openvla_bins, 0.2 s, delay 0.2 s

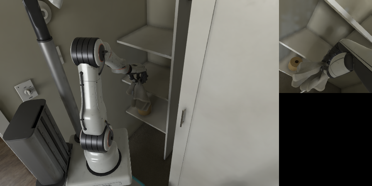R -14 -88 1312, 17 65 74, 59 -67 45, 5, tips 21 54 176, 29 80 179, 6 80 178, -18 73 173, -40 75 155. Camera 1798, -4 -77 -64

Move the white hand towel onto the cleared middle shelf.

147 122 155 127 132 126 0 128 128 128 128 128 128 128 128 128 128 128 128 128 128 128
